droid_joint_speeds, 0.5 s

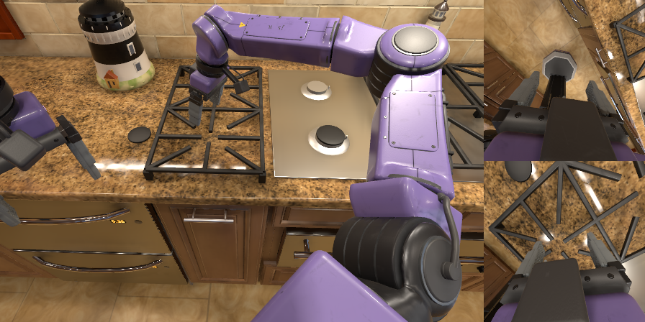R joints 127 61 52 91 83 85 160, 570 -360 103, 21 10 -97, 34 -94 -2, 86. L joints 134 16 75 90 97 109 -146, 424 -7 248, 0 0 -100, 0 -100 0, 94. Torso joints 744. Camera 107 -53 542, 47 -44 -76, -69 -73 0

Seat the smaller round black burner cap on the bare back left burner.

[-0.39, -0.67, 0.24, -0.70, 0.26, -0.22, -0.15, 0.09, 0.00, 0.00, 0.00, 0.00, 0.00, 0.00, 0.00, 0.00, 0.000]
